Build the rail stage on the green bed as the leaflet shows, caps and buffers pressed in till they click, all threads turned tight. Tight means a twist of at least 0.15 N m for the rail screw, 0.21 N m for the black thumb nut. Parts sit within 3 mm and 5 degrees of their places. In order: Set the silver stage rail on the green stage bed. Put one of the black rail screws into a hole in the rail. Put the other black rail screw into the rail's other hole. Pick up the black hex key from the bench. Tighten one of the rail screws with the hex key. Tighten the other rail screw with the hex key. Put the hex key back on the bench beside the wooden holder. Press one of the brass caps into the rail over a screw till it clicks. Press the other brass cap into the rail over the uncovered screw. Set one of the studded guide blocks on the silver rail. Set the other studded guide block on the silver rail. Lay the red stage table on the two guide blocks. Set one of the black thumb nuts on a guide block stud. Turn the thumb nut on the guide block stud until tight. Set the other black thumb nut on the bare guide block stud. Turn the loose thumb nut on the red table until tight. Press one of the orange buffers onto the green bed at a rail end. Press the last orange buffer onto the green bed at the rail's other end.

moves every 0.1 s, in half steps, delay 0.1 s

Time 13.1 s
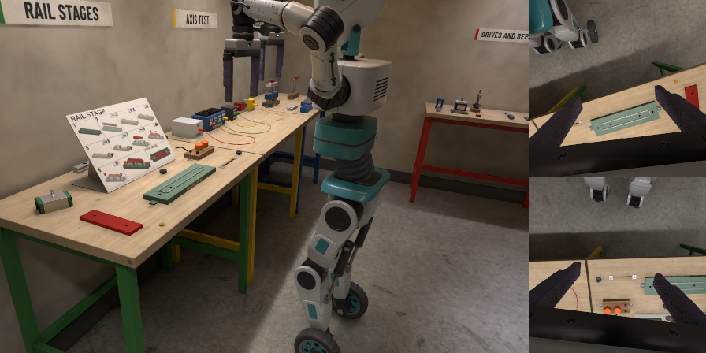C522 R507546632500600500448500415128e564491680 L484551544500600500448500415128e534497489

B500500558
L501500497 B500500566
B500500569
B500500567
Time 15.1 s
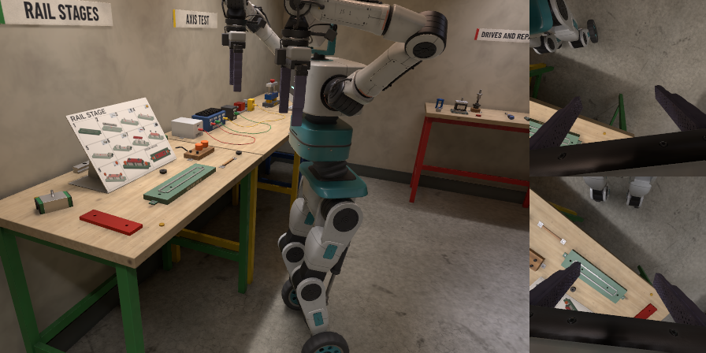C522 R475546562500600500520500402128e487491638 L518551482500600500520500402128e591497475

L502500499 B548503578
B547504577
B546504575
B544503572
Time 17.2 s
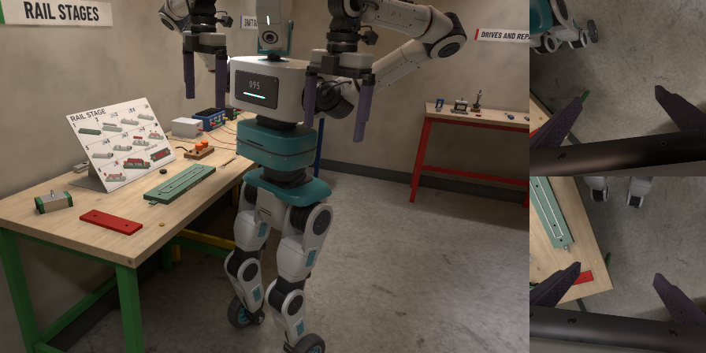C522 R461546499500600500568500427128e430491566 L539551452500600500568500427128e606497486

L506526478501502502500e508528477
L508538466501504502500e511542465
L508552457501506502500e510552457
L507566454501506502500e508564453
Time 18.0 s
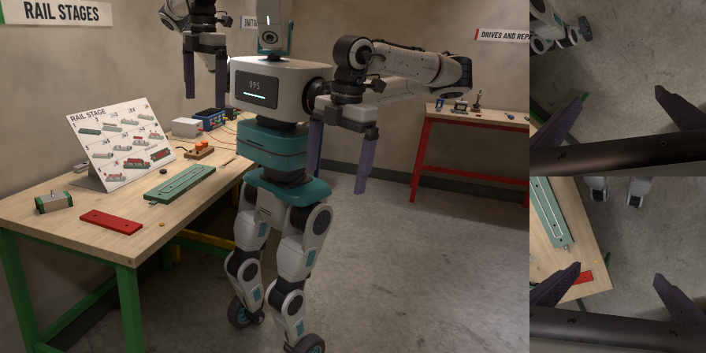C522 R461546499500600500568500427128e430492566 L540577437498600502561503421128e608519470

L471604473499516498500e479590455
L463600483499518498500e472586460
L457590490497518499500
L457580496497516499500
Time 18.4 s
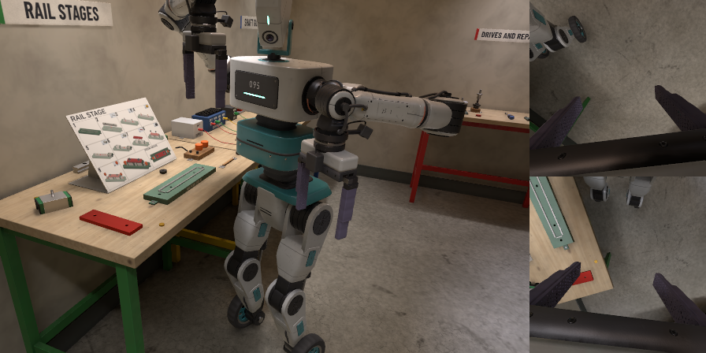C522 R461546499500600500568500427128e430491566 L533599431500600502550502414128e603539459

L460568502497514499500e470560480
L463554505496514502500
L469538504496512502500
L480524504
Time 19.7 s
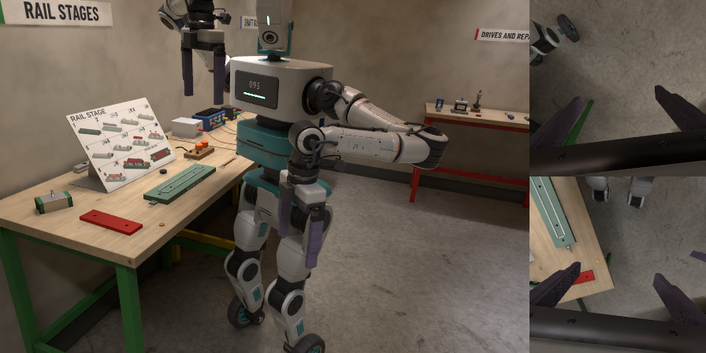C522 R459543501500600500568500427127e428491568 L523615432500600500538500408128e594557453

R424514571501490502460e441510575
R423520574503490501468e442516579
R423520574503490501500e448522576
R424520571503490501500e453528579
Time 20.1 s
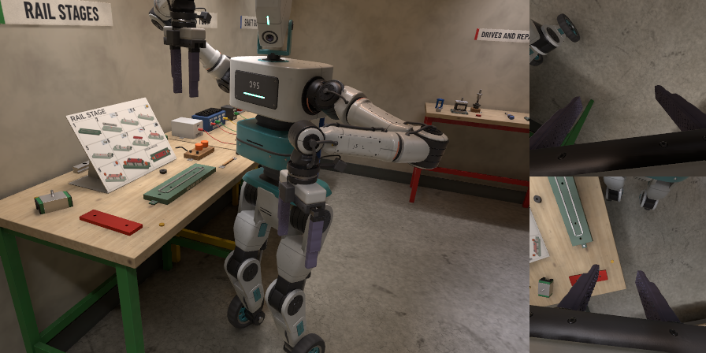C522 R444545516499600500573500432056e416493584 L522615432500600500539500408128e594557453

R425520573503490501500e457532579
R423520574501490502500e464534578 L500498500
R423522574501490502500e470536578
R423522574503492501500e475540576
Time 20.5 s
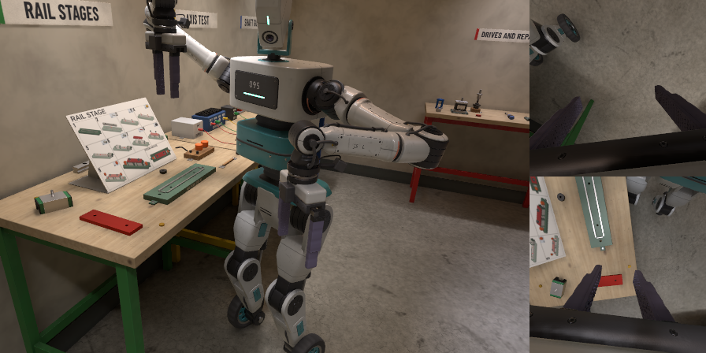C522 R427549532499600500578501438056e406500602 L522615432500600500539500408128e594557453

R424520571503492501500e481540573
R424520571503490501500e487540571
R424520571501490502500
R423520574502490504500
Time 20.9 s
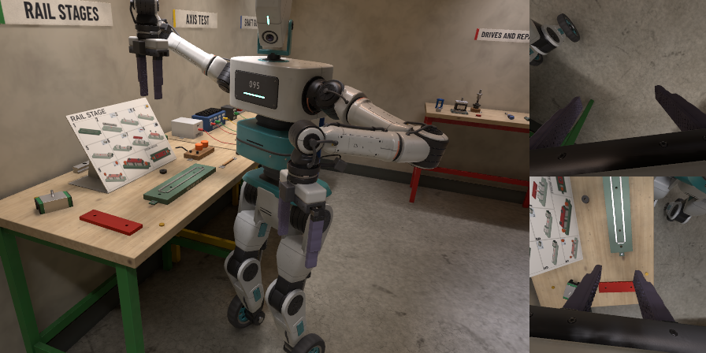C522 R410554548498600500583502444056e402509619 L522615432500600500539500408128e594557453

R423520574503490503500
R424520571503492501500
R424520571501492502500
R422520572501490502500e512532549
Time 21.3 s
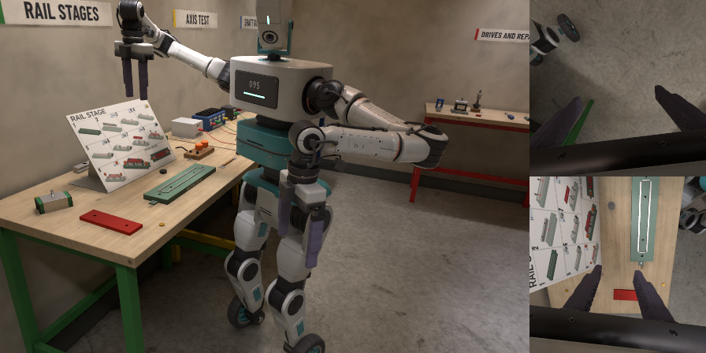C522 R393559565498600501586503450056e402520633 L523615432500600500539500408128e594557453

R422520572502490504500e514526544
R424520571502492504500
R424520571503492501500
R422520572503490501500
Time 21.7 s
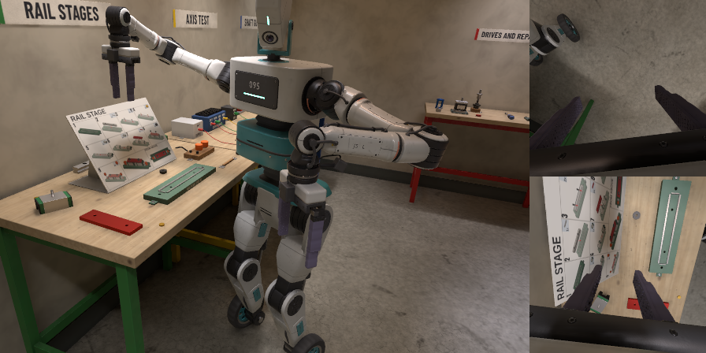C522 R376563581496600501590504456056e405527644 L523615432500600500539500408128e594557453

R422520572502490504500
R422516572502490504500
R422514572502492504500
R420512573501494502500
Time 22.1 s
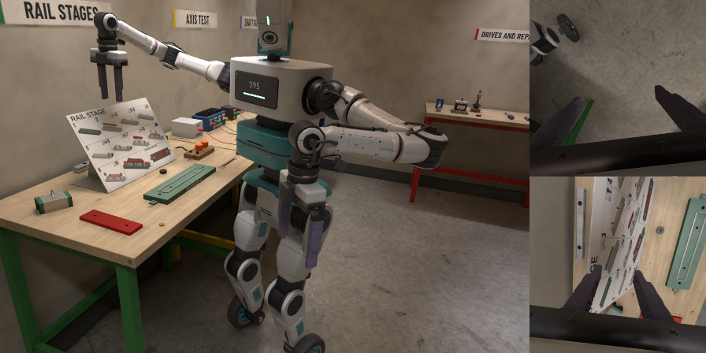C522 R359568597496600502593504463056e406532648 L523615432500600500539500408128e594557453

R419508571e496490491
R419504571e493484483
R426516566e493490483
R434540558502500504500
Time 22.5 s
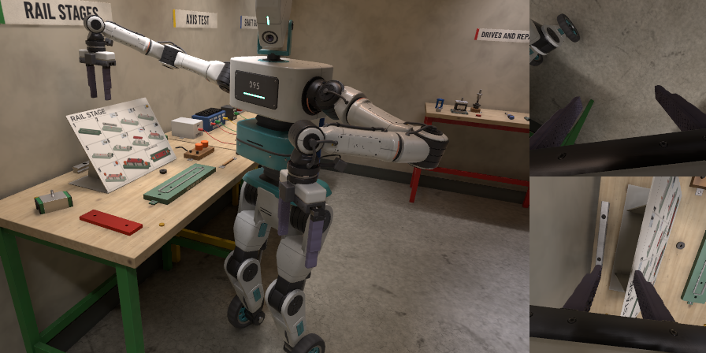C522 R341570614497600501594504466056e405531646 L522615432500600500539500408128e594557453

R450564541
R473584518
R489596505
R496600500
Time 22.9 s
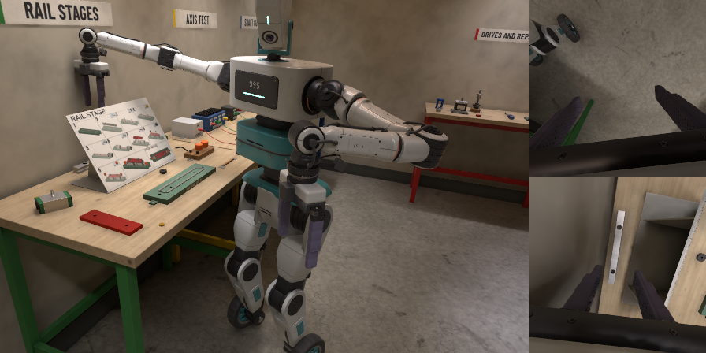C522 R331584624496600502594504466056e404533645 L522615432500600500539500408128e594557453

R499600498
R499600498
R499600498
R500600500
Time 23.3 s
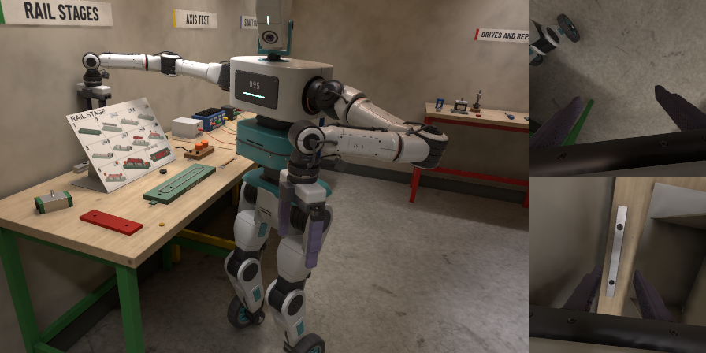C522 R331606624495600502594505466056e405540647 L523615432500600500539500408128e594557453

R500594500e496512491
R500582500
R499560498
R500538500
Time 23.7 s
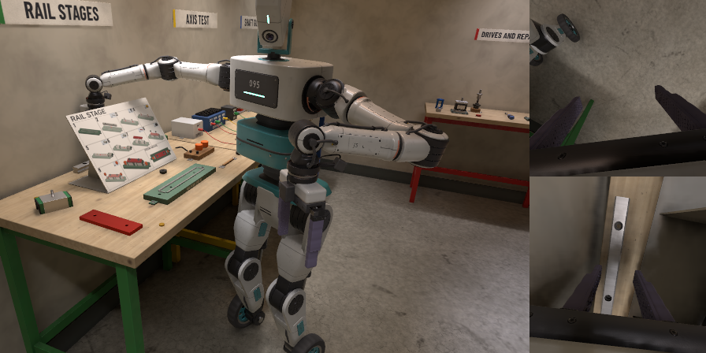C522 R331627624495600502594505466056e404543646 L522615432500600500539500408128e594556453

R500518500
hold
hold
hold
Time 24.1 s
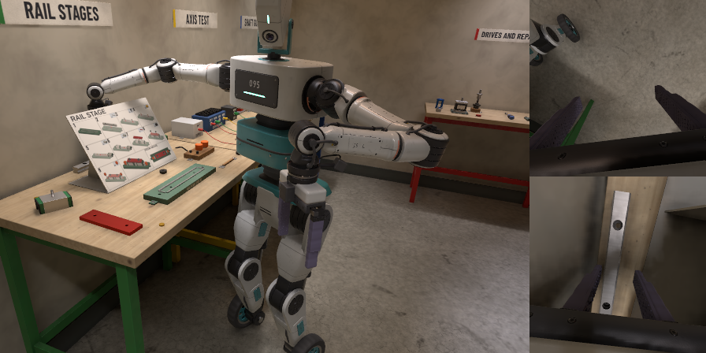C522 R331632624495600502594505466056e403544645 L523615432500600500539500408128e594556453

hold
Re498490496 Le502500499
hold
Re498484494 Le500502500
hold
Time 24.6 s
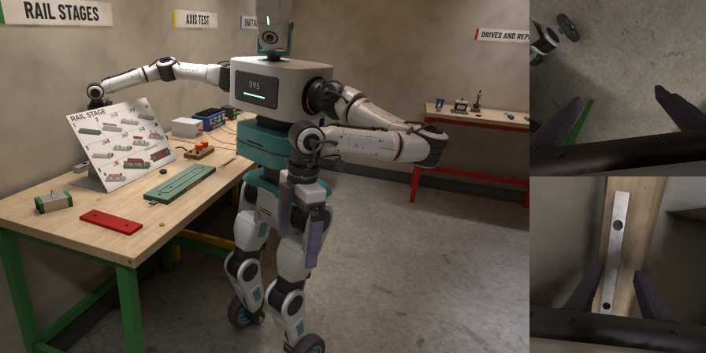C522 R331632624495600502594506466056e403543644 L523615432500600500539500408128e594556453

Re496482491 Le500500500
Re495480489
Re495478487
hold
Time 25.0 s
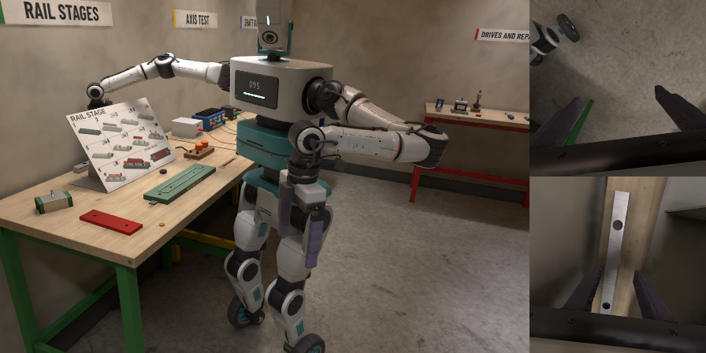C522 R331632624495600502594505466056e402539642 L522615432500600500539500408128e594556453

hold
hold
R496516502
R493534503
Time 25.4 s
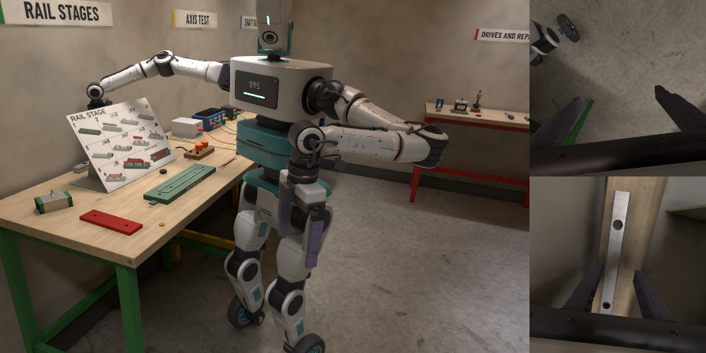C522 R331632624495600502594505466056e402537641 L522615432500600500539500408128e594556453

R494542502
R496538502e495526493
R498524501
hold
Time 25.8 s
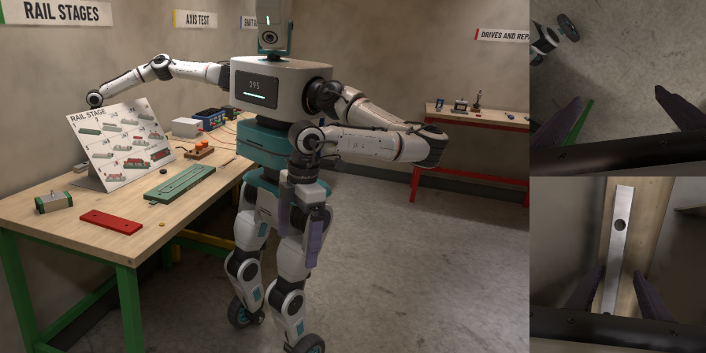C522 R330640624495600502594505466056e400542638 L522615432500600500539500408128e594556453

hold
hold
R500500500500500500460
R500500500500500500460
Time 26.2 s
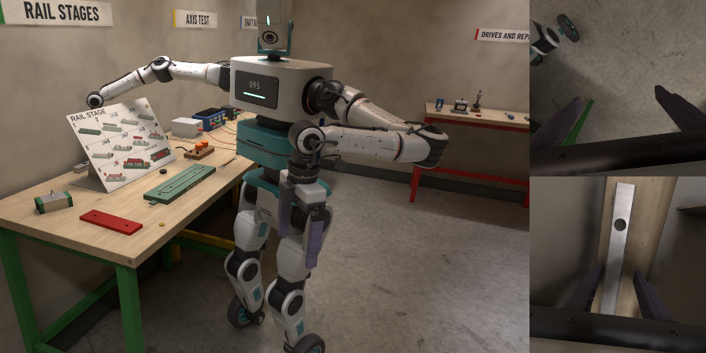C522 R330641624495600502594505466056e400543638 L523615432500600500539500408128e594556453

R500500500500500500460
R502500499500500500460
R504500498500500500490
R502500499500500500490
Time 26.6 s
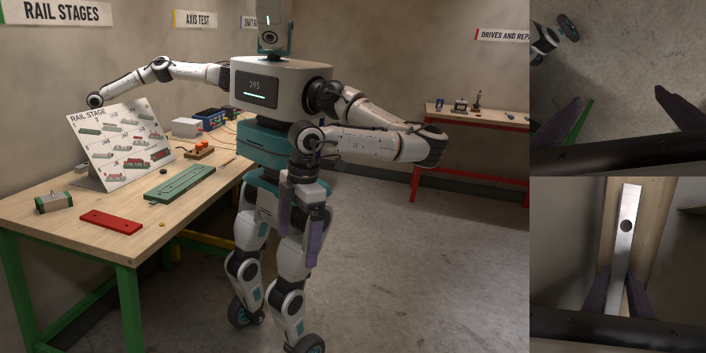C522 R330641624495600502594506466028e400543638 L522615432500600500539500408128e594556453

R502496499500500500490
R504478498
R506456498
R502438495e512492528
R504432494e514494529
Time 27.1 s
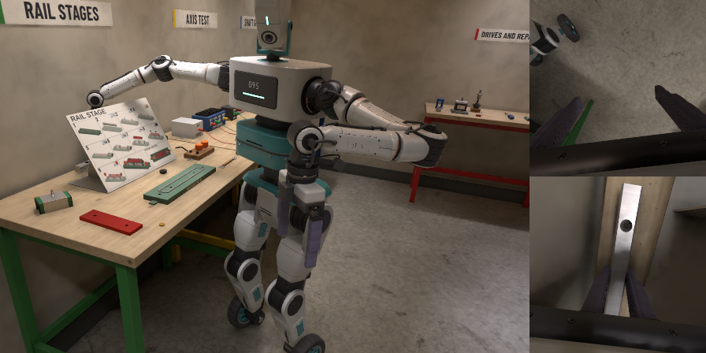C522 R330638625495600502594505466028e401541641 L522615432500600500539500408128e594556453

R501452497e510494518
Re502498506
hold
hold
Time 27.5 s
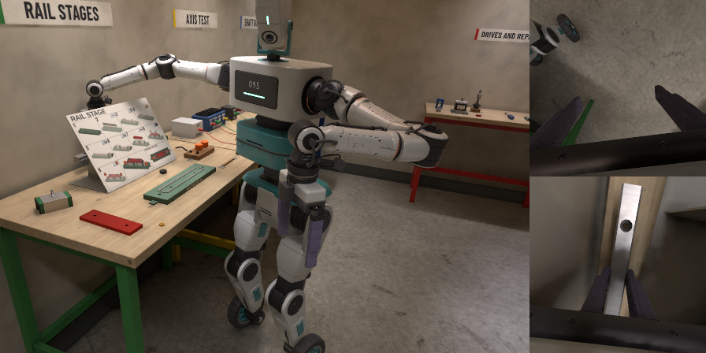C522 R331630624495600502594505466028e403541644 L522615432500600500539500408128e594556453

hold
hold
R504490498
R504488498
hold
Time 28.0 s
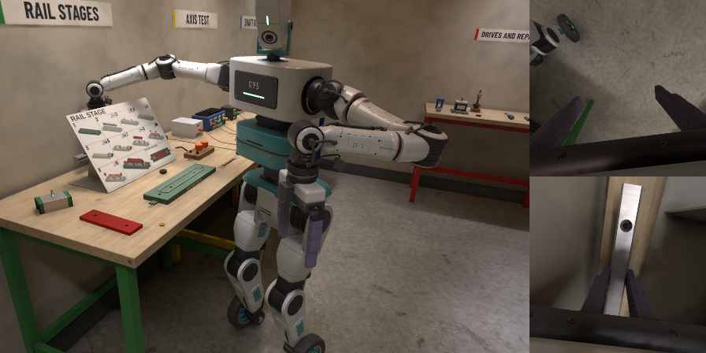C522 R331630624495600502594505466028e403541644 L522615432500600500539500408128e594556453

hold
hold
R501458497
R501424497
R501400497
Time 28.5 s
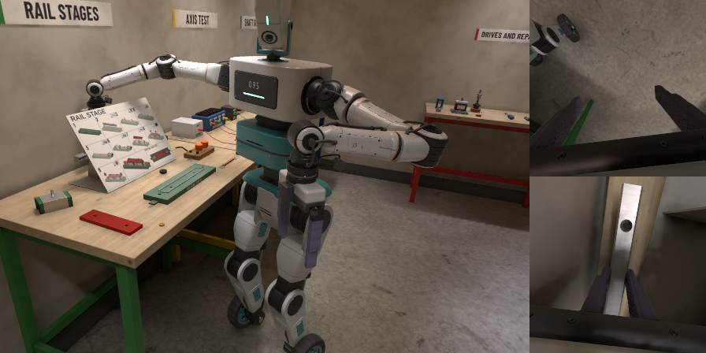C522 R331628624495600502594505466028e403540645 L522615432500600500539500408128e594556453

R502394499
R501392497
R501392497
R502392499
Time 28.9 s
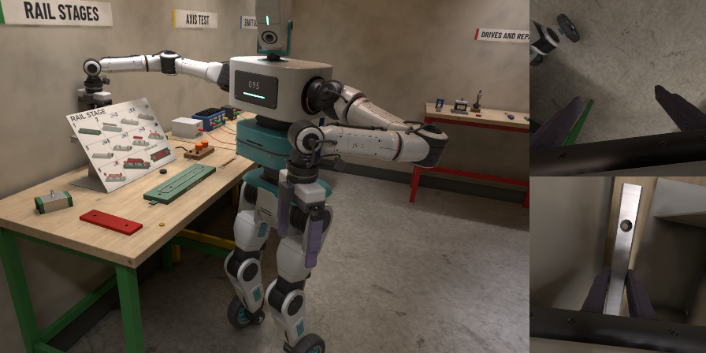C522 R331607624495600502594505465028e405537648 L522615432500600500539500408128e594556453

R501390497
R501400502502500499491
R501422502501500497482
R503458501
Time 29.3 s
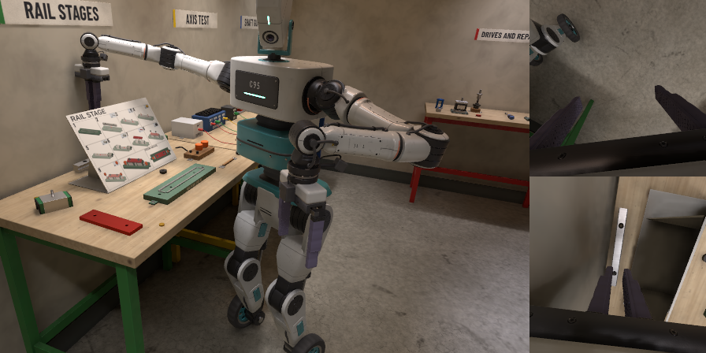C522 R331583623494600501594506466018e405531645 L523615432500600500539500408128e594556453

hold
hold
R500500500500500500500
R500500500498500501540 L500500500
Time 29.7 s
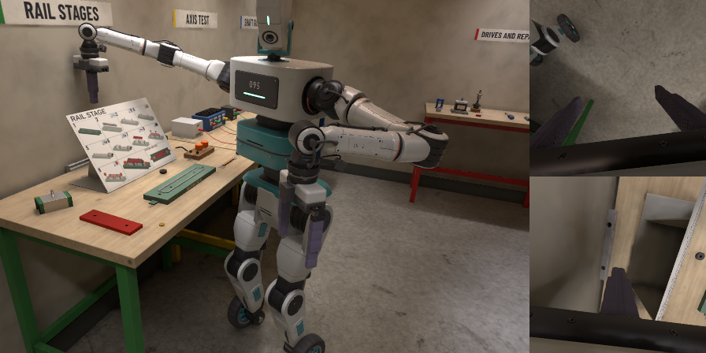C522 R331577624495600502594505466000e404529643 L523615432500600500539500408128e594556453

R500520511492500506540
R502548525481498512540
R504564535472498516540
R505570537469498520540
